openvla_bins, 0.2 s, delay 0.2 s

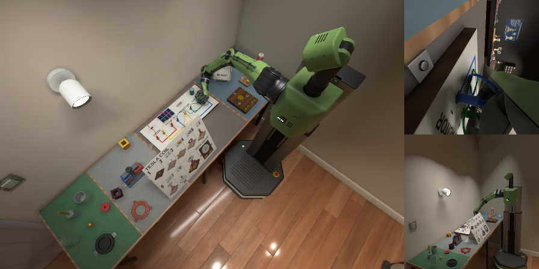R -35 -226 1443, -70 66 26, 57 74 -35, 0, tips 15 36 106, 18 56 109, 7 44 65, -10 42 58. Base. Camera 1238, 1 -44 -90

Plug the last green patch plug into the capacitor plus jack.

128 127 122 128 125 120 28 129 128 127 128 128 128 128 128 129 128 127 129 128 128 128
